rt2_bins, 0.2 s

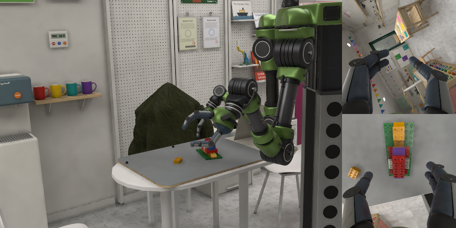R 371 -382 868, 2 -1 -100, -94 -33 -1, 116, tips 0 -68 146, 12 66 147, -12 65 148. L 490 550 1113, 91 28 -29, -39 38 -84, 43, tips 0 30 145, 12 -29 146, -12 -29 146. Base. Camera 512 1730 1422, 3 -98 -20, -100 -2 -4

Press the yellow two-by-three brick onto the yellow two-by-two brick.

0 134 131 133 128 128 178 51 128 132 128 128 123 128 128 123 128 128 128 128 128 128 128 168 128 128 128 128 128 128 128 128 128 128 128 128
